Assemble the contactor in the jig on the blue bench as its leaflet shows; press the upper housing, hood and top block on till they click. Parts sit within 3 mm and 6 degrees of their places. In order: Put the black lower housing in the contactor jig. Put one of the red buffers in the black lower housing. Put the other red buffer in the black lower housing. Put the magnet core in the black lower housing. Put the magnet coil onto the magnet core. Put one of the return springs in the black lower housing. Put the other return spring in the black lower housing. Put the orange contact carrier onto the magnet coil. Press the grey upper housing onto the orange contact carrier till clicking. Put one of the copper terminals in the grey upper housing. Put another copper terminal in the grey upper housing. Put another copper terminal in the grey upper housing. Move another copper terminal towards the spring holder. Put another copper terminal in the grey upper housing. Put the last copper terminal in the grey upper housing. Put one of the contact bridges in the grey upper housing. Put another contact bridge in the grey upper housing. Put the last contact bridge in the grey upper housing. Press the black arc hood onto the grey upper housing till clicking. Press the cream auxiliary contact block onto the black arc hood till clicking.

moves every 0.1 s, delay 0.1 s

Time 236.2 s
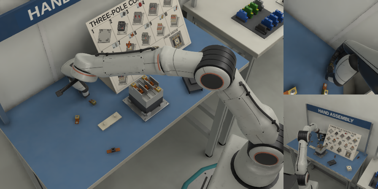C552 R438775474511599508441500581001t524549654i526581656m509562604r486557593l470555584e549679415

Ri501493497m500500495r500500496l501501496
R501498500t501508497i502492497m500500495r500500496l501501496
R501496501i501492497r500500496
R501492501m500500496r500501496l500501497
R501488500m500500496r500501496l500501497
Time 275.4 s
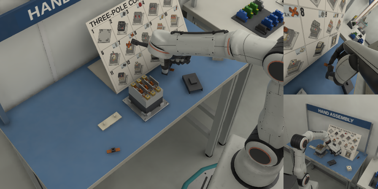C552 R526768496499600500547500588000t524552655i527579657m509564589r486560580l469560572e590662407

hold
R501490500
R500480499
R497466493500502500500
R493458485500506501500
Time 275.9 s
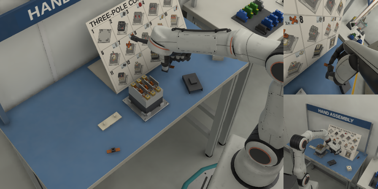C552 R526763496499600500547500588000t524552655i527579657m509564589r486560580l469560572e592662406

R485459472500511502500
R478468459500515503500
R474476451500517503500
R473483448500519504500
R475491452500518503500
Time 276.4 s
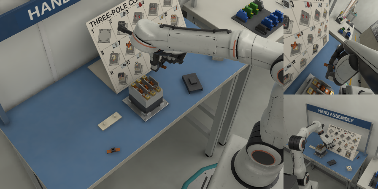C552 R515744476494600504568502574000t524552655i527579657m509564589r486560580l469560572e593662403

R479497460499515503500
R487507476498509502500
R496514492
R500512499
hold
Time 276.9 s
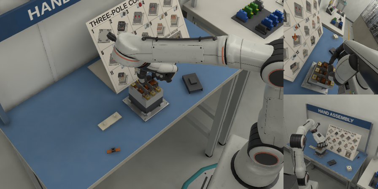C552 R508746463491599506580504560000t524552655i527579657m509564589r486560580l469560572e587663404

hold
hold
hold
R501501500
R501502500
R502502500
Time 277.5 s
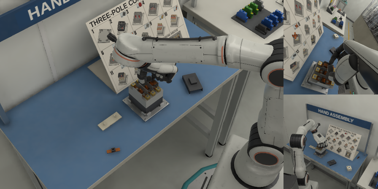C552 R508747463491599505580505560000t524552655i527579657m509564589r486560580l469560572e587663404

R501501501
R500500501
R499500500
R500500499
R501500499
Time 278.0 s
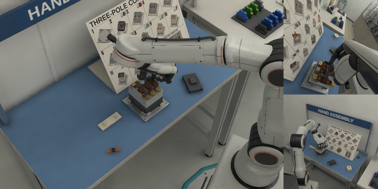C552 R507748463491599505580505560000t524552655i527579657m509564589r486560580l469560572e586663404

R502500499
hold
R501500500
R501501501
hold
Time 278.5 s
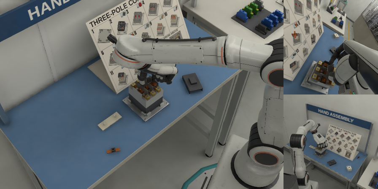C552 R508748462491599505580505560000t524552655i527579657m509564589r486560580l469560572e586663404

hold
R500500500
R500501500
R501502500
R501501500
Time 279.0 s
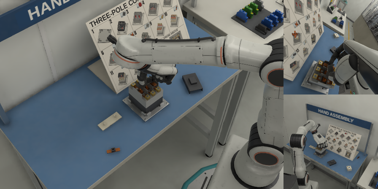C552 R508749463491599505580505560000t524552655i527579657m509564589r486560580l469560572e586663404

hold
hold
Rt502506497i501494496r500501500
Rt500502499i500498499
Rt500499500i500501500r500499500
Rt500498500i500502500r500499500
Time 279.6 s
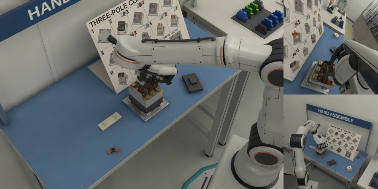C552 R508749462491599505580505560000t525552655i527579657m509564589r486560580l469560572e586663404

Ri500503500
Rt500497500i500503500
Rt500494500i499507500m500499503r500499502l500499502
Rt500497500m500499508r500499505l501498505
Ri499504500m500499508r500499505l501496506
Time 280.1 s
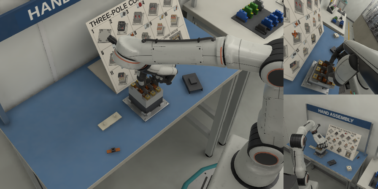C552 R508749462491599505580505560004t524548655i527583657m509564590r486559580l469559572e586663404

Rm500500509r500499509l501498507
R501499500m500500508r500499507
R502494499500500498500m500499507r500499506l500500504
R503489497498500496500m500500503
R503489495497500495500m500500502r500500503l501500502
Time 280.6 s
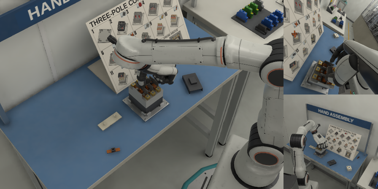C552 R508748462492600505580504560007t524547655i526587657m509562604r486557591l469556581e586663404

R503492495497500494500l501500502
R502496497497500496500
R501499499499500498500
R501500500l500500501
hold
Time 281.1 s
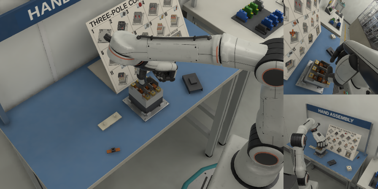C552 R509745460499600500580500560007t524547655i526587657m509562605r486557594l470556584e583663405

R501498500t500499500
R501491500
R499485496500498500500
R490486483500489500500
R481493467500481500500
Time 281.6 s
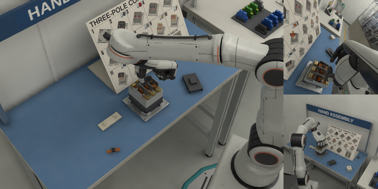C552 R509741460499600501579500561007t524546655i526587657m509562605r486557594l470556585e584663404

R475502457500475500500
R473511454500473500500
R472515453499472501500
R471516452499472501500
R472515452499472501500
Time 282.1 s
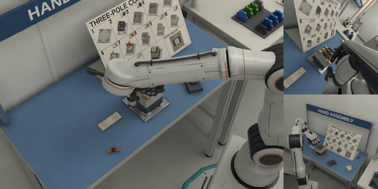C552 R495744437501600501544499590007t524546655i526587657m509562605r486557594l470556585e587663400

R472516452499472501500
R474519455498473502500
R477523460498476502500
R483528471498482502500
R489531481498488502500
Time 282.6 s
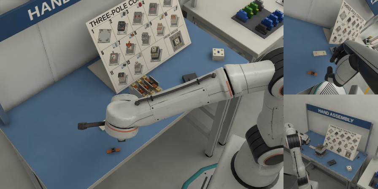C552 R480756411501600501492499600007t524546655i526587657m509562605r486557594l470556585e584663396

R495527492
R499519498
R501509501499500501500
hold
R501500501
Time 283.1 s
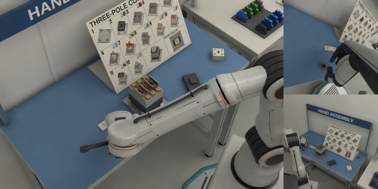C552 R477766407500600500485500599007t524546655i526587657m509562605r486557594l470556585e581664395

R501500501
hold
hold
R501499501
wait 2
R496504501
R492510500
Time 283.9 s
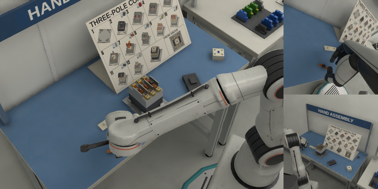C552 R477766407499600500485500599007t524546655i526587657m509562605r486557594l470556585e582664395

R493513500
R497512500
R499512501
R500511501
R501506501
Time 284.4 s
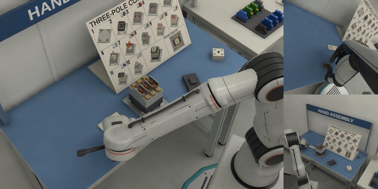C552 R474773407500600500485500599007t524546655i526587657m509562605r486557594l470556585e576665394

hold
hold
Rt500503500i500496500
Rt500506500i500494500
hold
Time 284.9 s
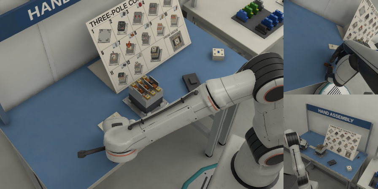C552 R474774407499600500485500599005t524547655i526585657m509562605r486557594l470556585e576665394

Ri501494500
Rt500503500i501494500
Ri501494499
Rt500500499i500498498r500500499
Rt500502497i500497496m500500497r500500497l501500497
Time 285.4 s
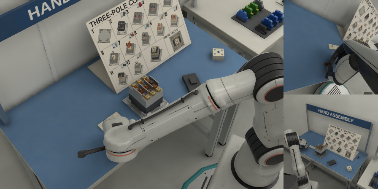C552 R474774407499600500485500599000t524552656i526579658m509562605r486557594l470556585e576665394

Ri500497497m500499495r500500496l501500496
Rt501505498i501495499r500500496
Rt501506498i501495499m500500495r500500496l500500496
Rm500500496r500500496
Rt501507497i501494497m500500496r500501496l500501497
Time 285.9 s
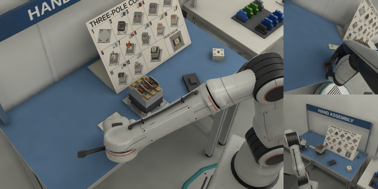C552 R474774407499600500485500599000t524551655i526578657m509562598r486557588l470556579e576665394

R501500500t501508497m500500496r500501496l501501497
Ri501493497m500500496l501501497
R501498500t501509496i501492496m500500496r499501497l500501497
R501493500m500501496r499501497l500501497
R501488501
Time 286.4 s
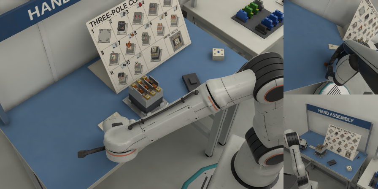C552 R475774407500600500485500599000t524551655i526578657m510562593r486558583l470558575e576665394

R501486501m500501497r500502498l500501498
R501487501
R500492500
Rm500501499r499502498l500501499
R501499501
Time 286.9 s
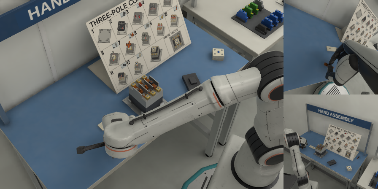C552 R474768407499600500485500599000t524551655i526578657m510563589r486560581l469559573e578664395

hold
R501498501
R501490500
R502479502500501500500
R505465509500505500500
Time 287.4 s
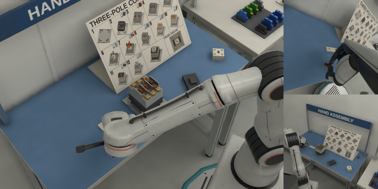C552 R475766407499600500485500599000t524551655i526578657m510564589r485561579l468560572e579664395

R510456519499511500500
R517461533499521501500
R523472544499529501500
R525483550499532500500
R526487551500533500500
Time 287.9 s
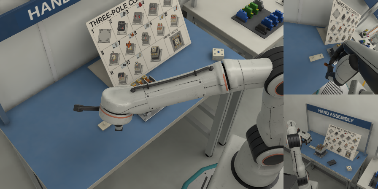C552 R482747423497600498520502598000t524551655i526578657m510564589r485561579l468560572e584663398

R527489551500533501500
R527490551500533501500
R525493549501532500500
R522499543501529499500
R514508526501517499500
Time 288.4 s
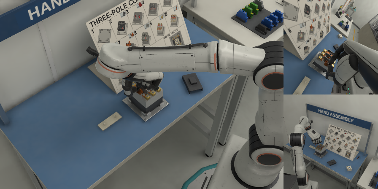C552 R496742450493600500572505569000t524551655i526578657m510564589r485561579l468560572e581664403

R506515510501506499500
R502511501
R501504500
hold
hold
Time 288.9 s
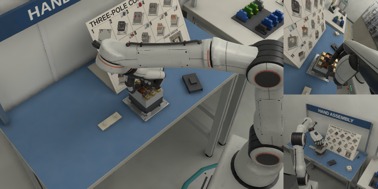C552 R498747454494600501579504561000t524551655i526578657m510564589r485561579l468560572e578665405

R501500500
R501501500
R501502500
R501502501
R501501501
hold
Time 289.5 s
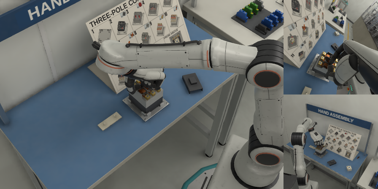C552 R498748454494600501579504561000t524551655i526578657m510564589r485561579l468560572e578665405

R500500500
R500500499
R501500499
R502500499
R502500500
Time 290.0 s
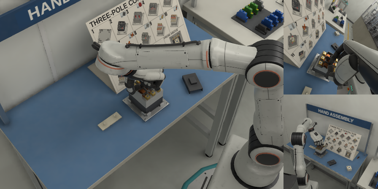C552 R498748454494600501579504561000t524551655i526578657m510564589r485561579l468560572e578665405

R502500501
hold
R501500501
hold
R500501500
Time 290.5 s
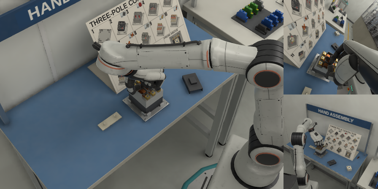C552 R498748454494600501579504561000t524551655i526578657m510564589r485561579l468560572e578665405

R500502500
R501502500
hold
hold
R501502500t502506498i501494497
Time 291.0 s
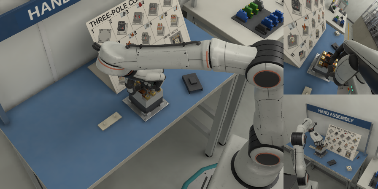C552 R498749454494600501579504561000t524551654i526578657m510564589r485561579l468560572e577665405

Rt501502499i501498499
Rt500499500i500501500
Ri500502500
Rt499498500i499503501
Rt500497500i499504501
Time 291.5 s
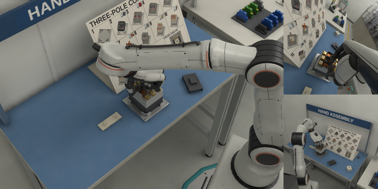C552 R498749454494600501579504561000t524550655i526578656m510564589r485561579l468560572e577665405

Rt500494500i499509501m500499503r500499502l500499502
Rt501497500i499510501m500499508l501496504
Ri499510500m500497511r500497508l501498506
Rt500501500m499498510r500498505l502498508
R501498500t500501500i499500500m499500508r500498509l501499507
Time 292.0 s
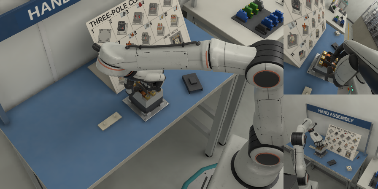C552 R498750454494600501579504561008t524546655i525590656m509561600r485558586l469557578e577665405

R502493499500500499500i500497500m499501505r500499507l501499506
R503489497500500498500r500499506l500500503
R504489495500501497500i500497500m500500502l501500502
R504491494499501496500i500498500
R503495496499500497500
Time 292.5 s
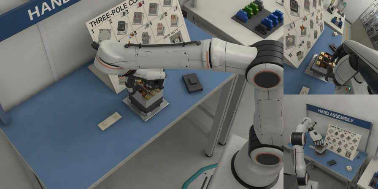C552 R499745452497600501579502561007t524547655i525588657m509561604r486557593l470556584e577665405

hold
R501499500m500501501
hold
R501499501t500499500i500500499
R506497506500499500500
R512494512500497500500
R523494523500495500500
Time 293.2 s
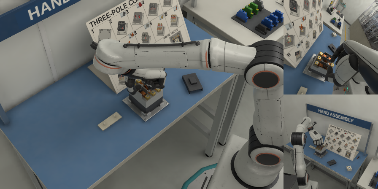C552 R500744453500600500579500561007t524546655i525588656m509562605r486557593l470556584e577665405

R532497534500494500500
R538498541500492500500
R541499544501492500500
R542499544501492500500
R542499545501492500500
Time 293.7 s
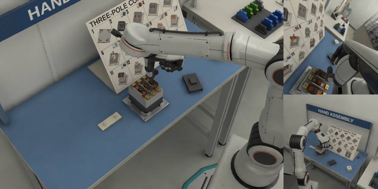C552 R517743471499600499570501571008t524546655i525588656m509562605r486557593l470556584e591662403

R542499545502492499500
R542500545502491499500
R541500544502491500500
R542499544502492500500
R543499545502492499500
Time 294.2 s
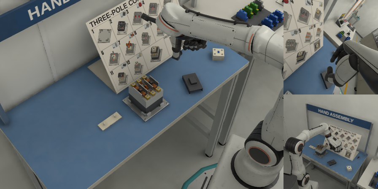C552 R539743495499600499557502582008t524546655i525588656m509562605r486557593l470556584e601662398

R541499544502492499500
R541499545503492500500
R541499545503492500500
R542499545502492500500
R542500544502492499500
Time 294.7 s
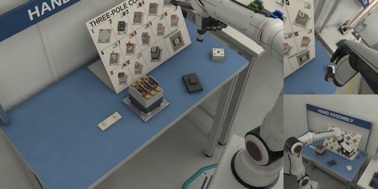C552 R562743520499600499544502590008t524546655i525588656m509562605r486557593l470556584e600662399

R542500545503492499500
R541500544503492500500
R538502540502493500500
R534506536502494500500
R522510524502496499500
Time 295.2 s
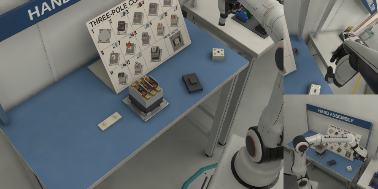C552 R583744543499600499529502596008t524546655i525588656m509562605r486557593l470556584e598662411

R510512511502498499500
R502508503
R501503500502500500500
hold
hold
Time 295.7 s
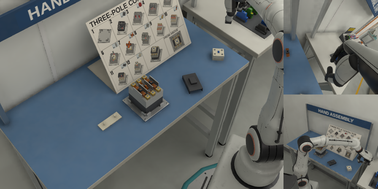C552 R590748550500600500525500597008t524546655i525588656m509562605r486557593l470556584e598663416

hold
hold
R499500499
R498500498
hold
hold
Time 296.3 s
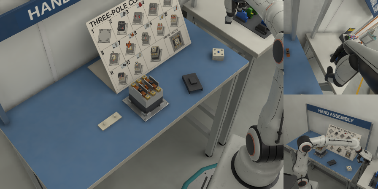C552 R589748550500600501525499597008t524546655i525588656m509562605r486557593l470556584e598663416

hold
R495499501500496500500t500499500i500501500
R487499503500492501500
R475503506500484501500
R465509508500477502500
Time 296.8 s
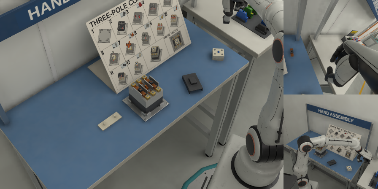C552 R585748551499600500516500599009t524545655i525589656m509562606r486557593l470556584e598663417

R459513510501474503500
R457516511501472503500
R457516511500472504500
R458516511500473504500
R460518510500474504500
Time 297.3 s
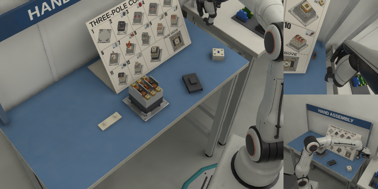C552 R563757557497600498466501594009t524545655i525589656m509562606r486557593l470556584e596666428

R466519508500478504500
R479518505500487504500
R491514502500495503500
R498507500
R500501499
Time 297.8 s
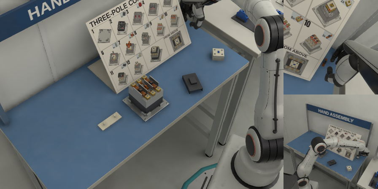C552 R550766560495600496442500581009t524545655i525589656m509562606r486557593l470556584e593672441

hold
hold
R500499499500499500500
R499499499
R495501501
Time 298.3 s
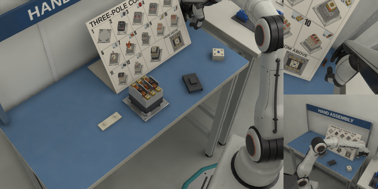C552 R550766560494600496441500581009t524545655i525589656m509562606r486557593l470556584e593672441

R490504503
R487507504
R487508504
R491509502
R495511500
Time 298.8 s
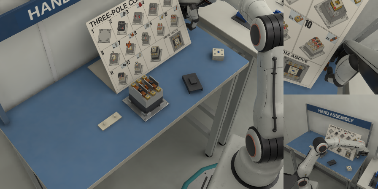C552 R545770562495600496441500581009t524545655i525589656m509562606r486557593l470556584e591674444

R499510500
R500509499
R500505499
hold
hold
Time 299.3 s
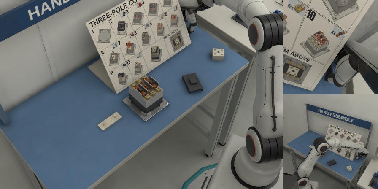C552 R544774563494600496441500581009t524545655i525589656m509562606r486557593l470556584e591675446

hold
hold
R501498499
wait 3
Rt500505500i500495500
hold
Rt500505500
Rt500503500i500495500
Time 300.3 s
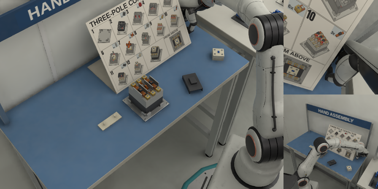C552 R544774563494600496441500581004t524548655i525586657m509562605r486557593l470556584e591675446

Rt500502500i501495500
Rt500502500i501495500
Rt500503500i501495500
Rt500500499i500498499
Rt501503497i501496497m500500497r500501497l500500498
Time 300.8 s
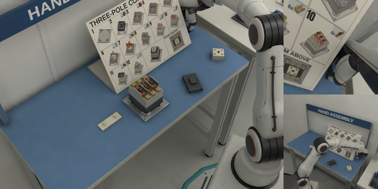C552 R544774563494600496441500581000t524551655i526581657m509562605r486557593l470556584e591675446

Rt501506496i501494496m500499495r500500496l501500496
Rr500500496
Rt501508497i501493497m500500495r500500496l501501496
Rm500500495r500501496l501501496
Rr500501496
